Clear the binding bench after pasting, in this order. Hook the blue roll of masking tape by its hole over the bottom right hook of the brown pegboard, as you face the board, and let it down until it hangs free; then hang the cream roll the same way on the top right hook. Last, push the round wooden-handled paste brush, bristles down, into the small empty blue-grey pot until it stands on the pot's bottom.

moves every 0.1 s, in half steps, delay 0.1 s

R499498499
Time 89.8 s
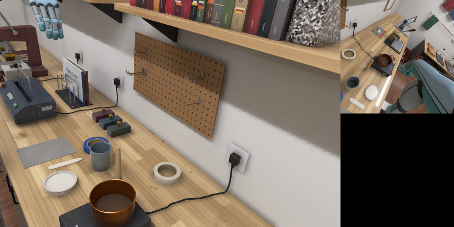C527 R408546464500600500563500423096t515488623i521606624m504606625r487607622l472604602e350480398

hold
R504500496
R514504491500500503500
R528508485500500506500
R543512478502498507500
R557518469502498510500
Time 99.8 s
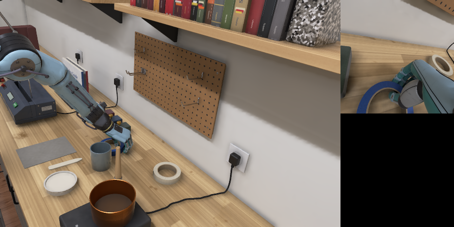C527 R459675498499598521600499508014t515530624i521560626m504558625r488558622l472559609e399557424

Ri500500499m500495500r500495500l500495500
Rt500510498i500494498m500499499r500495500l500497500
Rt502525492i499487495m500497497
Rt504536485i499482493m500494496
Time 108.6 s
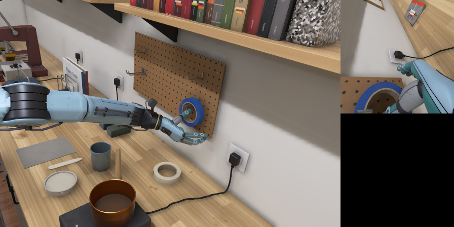C527 R534620465586492551547550427096t515488623i521605624m504606625r488607622l472603603e416578396

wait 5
R496496499
hold
hold
R494498497
R487496493
R477492484
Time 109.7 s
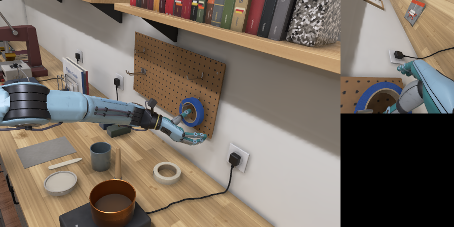C527 R533620465586492551547550427096t515488623i521605624m504606625r488607622l472603603e416577395

R453484469
R432480455499498501500
R422488451489494506500
R425498459478488512500
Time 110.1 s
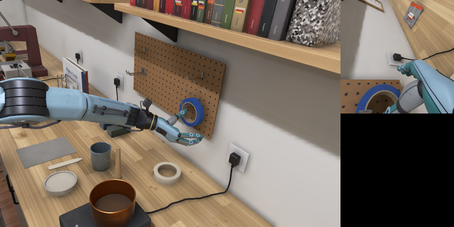C527 R526619460586493551547550427096t515488623i521605624m504606625r488607622l472603603e419568385

R443512476466484518500
R462524491461482524500
R476530502458480524500
R485536507457480525500
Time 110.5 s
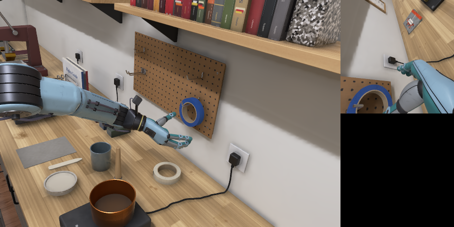C527 R518622457581510558549542423096t515488623i521605624m504606625r488607622l472603603e420559379

R486538509457480525500
R489540509457480525500
R490540507457480525500
R490542507457478525500
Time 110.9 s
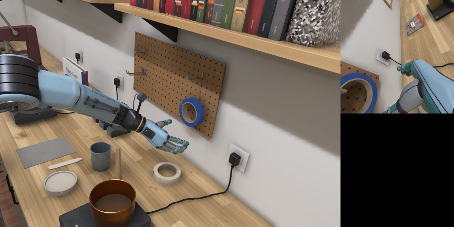C527 R515629458572535561553530421096t515488623i521605624m504606625r488607622l472603603e419556381

R490544507457478525500
R490548507457480525500
R493550504455480524500
R494552506457480525500
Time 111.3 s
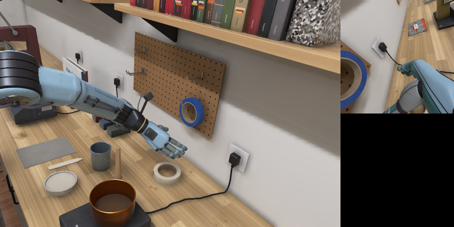C527 R514638459559558557558519421096t515488623i521605624m504606625r488607622l472603603e418557385

R496552504457480525500
R497554503457480525500
R496558504457480525500
R497560503455480524500
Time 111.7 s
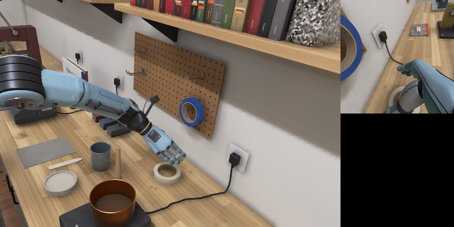C527 R513647459544577547565509425096t515488623i521605624m504606625r488607622l472603603e417563391

R497570503460480522500
R497576503465482519500
R496574502475488515500
R497562500
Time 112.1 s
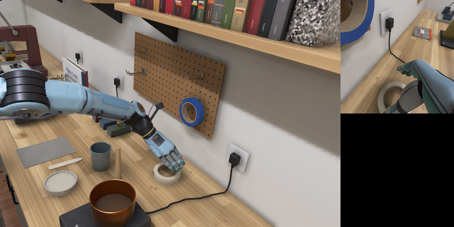C527 R513659459529590533572502431096t515488623i521605624m504606625r488607622l472603603e415575398

R497538500
hold
hold
hold
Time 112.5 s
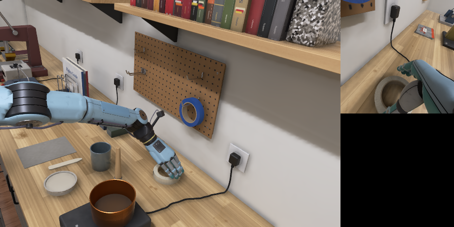C527 R512666459526592529573501432096t515488623i521605624m504606625r488607622l472603603e414580401

R499498499
hold
Rt500499500i500502499m500501500
Rt500493497i500509496m500505497r500502499
Rt500485492i499512493m500513492r500509495l499506496
Rt501481487i500521487m500516489r500517489l499510493
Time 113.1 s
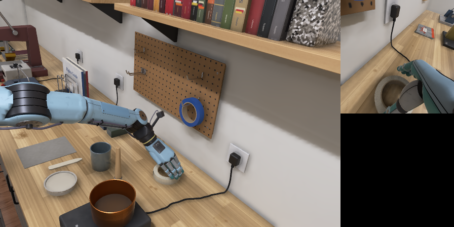C527 R512666459526592529573501432096t515483621i521608623m504609624r488608621l472603603e414580401

Rt500483487i500519486m500516489r500518487l498518485
Rm500512491r500511491l497518483
Rt497495495i500507492m500508493r500508493
Rr500505496
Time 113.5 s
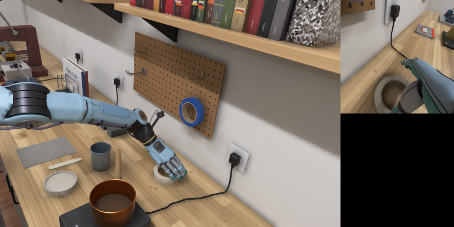C527 R512666459526592529573501432096t515465608i521628610m504627611r488626608l471620590e414580401

Ri500501498
R497500500t502503503i500492506m500496504r500495504l502495505
R494504500t502507506i500493505m500492507r500491508
R494508500499498499500t502510508i500494505m501489509r500489509l501495505
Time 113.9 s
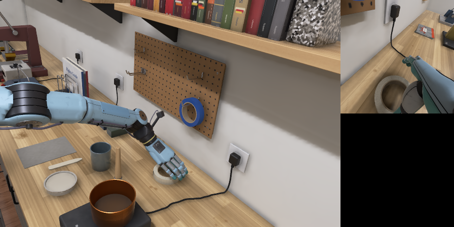C527 R512666459526592529573501432096t514465608i521626611m504628610r488628607l471618591e414581401

R493512502t501509507i500495504m500495504r500495504l500499501
R493512502t500502501m500496503r500497502
R493512502t500500499i500496503
R494512500t500500499
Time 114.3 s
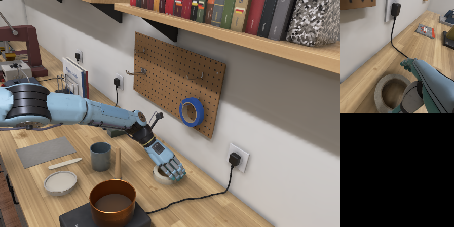C527 R512668460527592529574500432096t515473614i521620616m504620617r488620614l472615594e414582401

R496514499t500501501
R496514499
R497514500i500499500
R497514500t500503501i500497501m500498501
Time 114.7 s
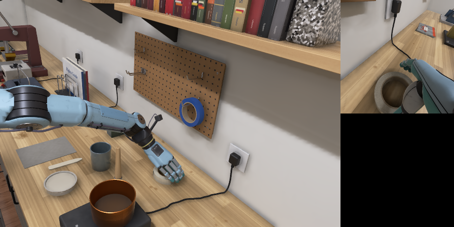C527 R511671460527592529574500432096t515474615i521618617m504619618r488619614l472615594e413583401

R497514500t500501501i501500500m500500501
R499512499t500502501i500501500
R499512499m500501500
R499510499
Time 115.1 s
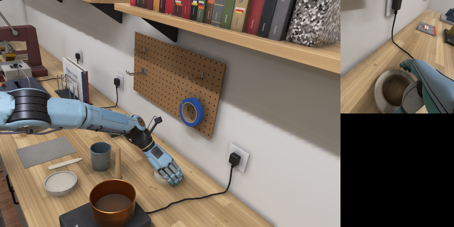C527 R511673460527592529574500432096t515476616i521618617m504619619r488619614l472615594e413586402

hold
hold
hold
hold
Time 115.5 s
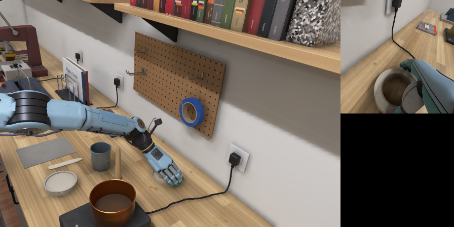C527 R511674460527592529574500432096t515476616i521618617m504619618r488619614l472615594e413587402

Rt500503502i500496503m500495503r500496503l500497503
Rt500506505i500492505m500492505r500493505l500493505
Rt500510506i500490506m500489506r500490506l500491507
Rt500510505i500489505m500489504r500489505l500491506
Rt500509503i500489504m500489502r500489503l500491505
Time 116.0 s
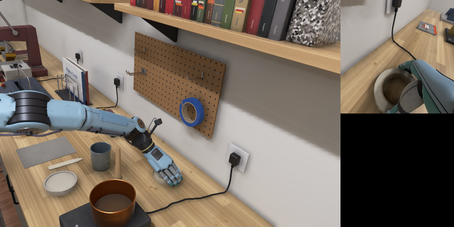C527 R511674460527592529574500432096t515484621i521609623m504608624r488609620l472606601e413587402

Rt500503501i500499500m500501500r500495501l500496503
Rt500516504i500495501m500498500r500498500
Rt501532506i500488503m500495501
Rt501540504i499480505m500489501r500494501
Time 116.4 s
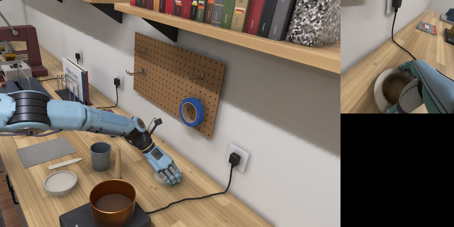C527 R511674460527592529574500432096t515487623i521608623m504608624r488605621l472602604e413587403

Ri499479505m500488502r500493502
Rt500540504i499475506m500483502l500499501
Ri499474506r501493502l500498501
Rt499540504r501494501
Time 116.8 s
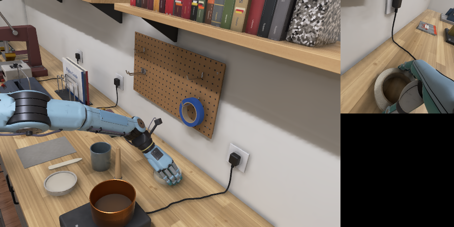C527 R511674459527592529574500432096t516487623i521608623m503607625r487604622l472601604e413587402

hold
Ri499476505m501486501
hold
R494498500
R491484497
R486462492t498542504l500502499
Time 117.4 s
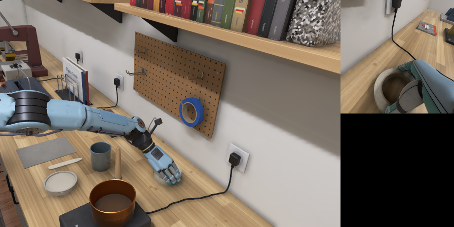C527 R511674459527592529574500432096t516487623i521608623m504607625r487604622l472598606e413586402

R478428482503500497500
R471400475507502493500
R467388474517502483500
R467386474525502474500e517366427
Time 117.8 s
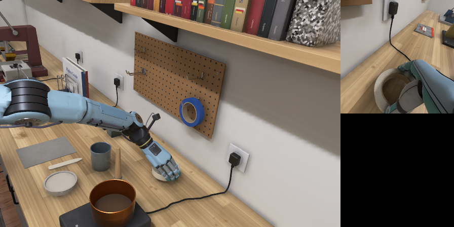C527 R508664457529591531573500432096t514487623i521607623m504607625r487604621l473598606e417569394

R470392477532502467500e510384432
R474396481534504464500e503404436
R478400485536504462500
R483400489536504462500
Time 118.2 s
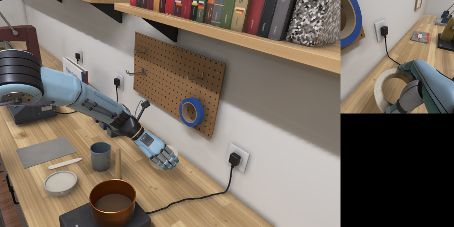C527 R505647454545578543572497430096t514487623i521607623m504607625r487604621l473598606e418552384

R486400492537504464500
R487400496537502464500
R491402497537502461500
R493402499537504461500
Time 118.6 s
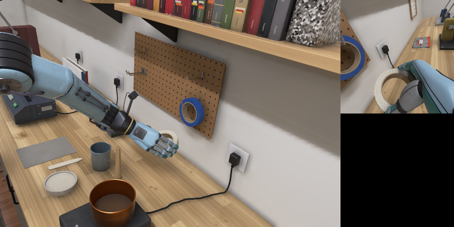C527 R503630454560558556570497428096t514487623i521607623m504607625r487604621l473598606e417545377

R497402500537504461500
R499402504537504461500
R503404506537504461500
R504404510537504461500t500541504r502493501
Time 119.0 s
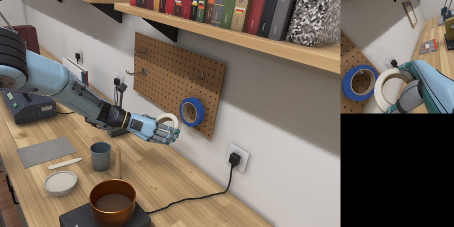C527 R504614454571532563567497426096t514487623i521607623m504607625r487604621l473598606e417543374

R509402511537504461500
R512402511536504462500
R513404515536504462500
R515404517536504462500
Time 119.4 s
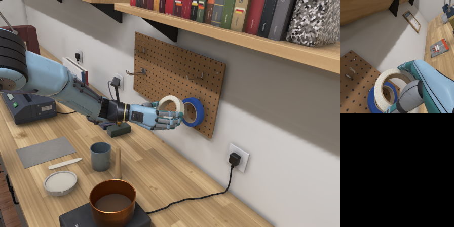C527 R506599456576504565565498424096t514487623i521607624m504607625r488604621l473598606e417544374

R516410518534502464500
R517416517532502467500
R514434514526502472500t501540504i498477505r501493502
R509450511519502480500
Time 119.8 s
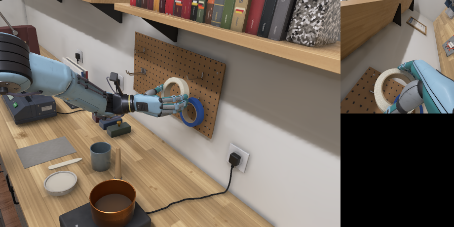C527 R509584458575478562564500423096t514487623i521607624m504607625r488604621l473598606e418547378

hold
R500482503
hold
hold
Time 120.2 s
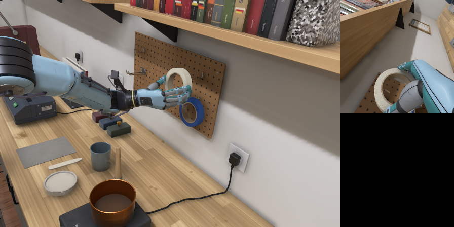C527 R510579460574469560563500423096t515487623i521608623m504607625r487604622l473598606e418548379

R497496500500500497500
hold
hold
R496498499500500500500
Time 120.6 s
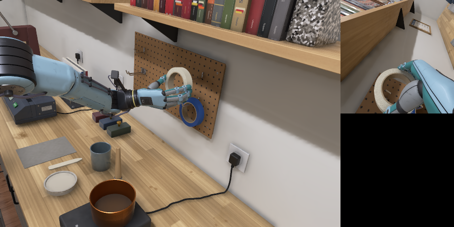C527 R510579460573469560563500423096t515487623i521608623m504607625r487604622l473598606e418549380

R504498504501500499500
R517496514503500497500
R532496528
R543496536503500497500
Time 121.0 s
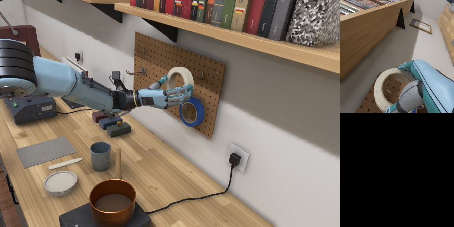C527 R513579461573467560563500423096t515487623i521608623m504607625r487604622l473598606e418551382

R546498541
R548500540501500499500
R539506534
R527518523
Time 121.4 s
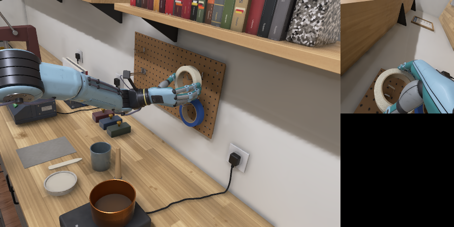C527 R520579468573466560563500423096t515487623i521608623m504607625r487604622l473598606e417558390

R513526512
R504532504
R499530501
R497528500
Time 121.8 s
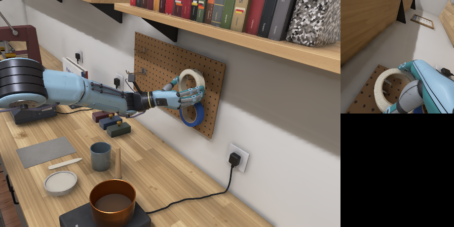C527 R522584469573466560563500423096t515487623i521608623m504607625r487604622l473598606e417563393

R496518499
hold
R497502497
hold
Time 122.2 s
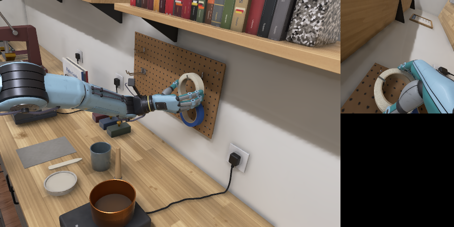C527 R522586469573466560563500423096t516487623i521608623m504607625r487604622l473598606e417565393

hold
Rt499519504i499488503m500493501r501497501l500501500
Rt499500500i500499500m499500500r500501500l500501500
Rt499500500i500501500m500501500
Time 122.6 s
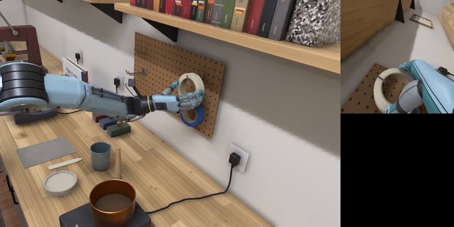C527 R522586469573466560563500423096t516485622i521608623m504607625r488604622l472599605e417565393

Rt499500500r500501500
Rt499501500i500501499m500501499r500501500l500501499
Rt499500499i500501499m500501498r500502500l500503499
Rt499496497i500505496m500505496r500505498l500506497
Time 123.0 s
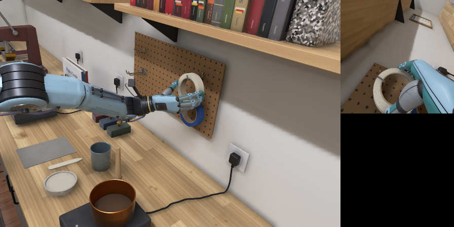C527 R522586469573466560563500423096t516483621i521609622m504609624r487605622l473597606e417565393

Rt499492494i500508494m500508495r500509495l499511494
Rt499489493i500510493m500511493r500513492l499514491
Rt501490494i500510493m500511493r500514491l499515488
Rt501492495i500508494m500509493r500509494
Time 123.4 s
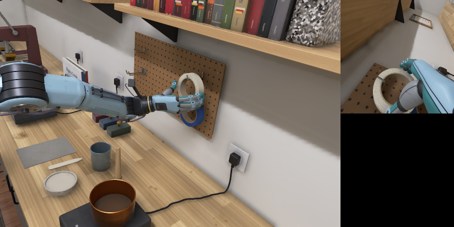C527 R522586469573466560563500423096t515473615i521620615m504620616r487619614l472612597e417565393

Rm500505496r500507494
Rt499498497l499504496
Rt499499499i500501500r500503498l499504496
hold
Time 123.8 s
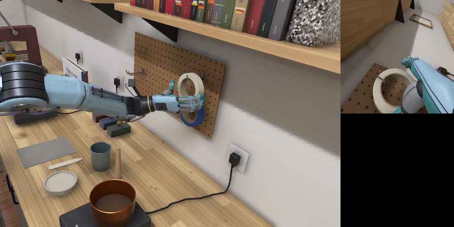C527 R522586469573466560563500423096t515468611i521625611m504625612r487626609l472617592e417565393

Rl499504496
Rl499504496
hold
R494496497t500502502i500497502m500499502r500497502l500497503
R483494489t500506504i500494505m500495504r500494505l501493507
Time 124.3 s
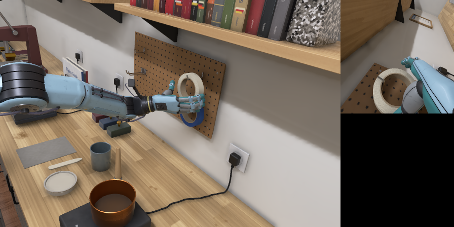C527 R522586469573466560563500423096t515468611i521625612m504625612r487626609l471621589e417565393

R468492475t500509506i500491507m500492507r500491507l501490509
R445488456t500511506i500490507m500490507r500489507l501490508
R425484442499498501500t500508505i500489507m500489507r500489507l500490507
R415490436487496507500t500505503i500489506m500489506r500489506l500491506
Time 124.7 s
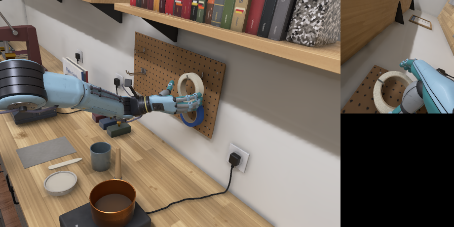C527 R517586465573466560563500423096t515478618i521615619m504616620r487615617l472609599e418558386

R415496436478494515500t500504502i500489505m500489504r500489504l500491505
R427506447468492522500t500505503i500488503m500489502r500489502l500493504
R441514458464492526500t500507504i500489502m500489501r500489500l500494503
R451518467460490528500t500509503i500491500m500489500r500489500l500497501
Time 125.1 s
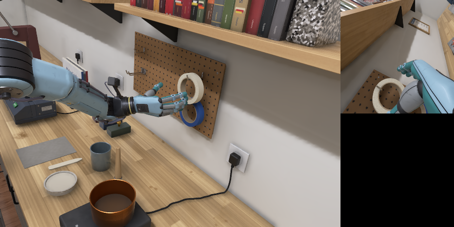C527 R505586456573479565566497425096t515484622i521600626m504602625r487601622l472599605e417544373

R457520473460490528500t500511502i500492500m500489500r500489500l501496502
R460520473458490529500t500510501i500491500m500489500r500489500l501495502
R460520476458490529500t500510501i500490500m500489500r500489500l501492503
R461520474458490529500t500510500i500489500m500490500r500495500l500492502
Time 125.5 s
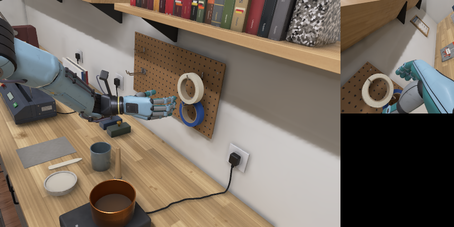C527 R499590452571506570570491430076t515497624i521588626m504588625r488587622l473593608e414532367

R460520476458490529500t500511500i500496500m500495500r500495500l500493501
R460520476458490529500t500511500i500496500m500496500r500497500l500495500
R460520476458490529500t500502500m500499500r500497500l500496500
R460520478460490528500t501512499i500490499m500495499
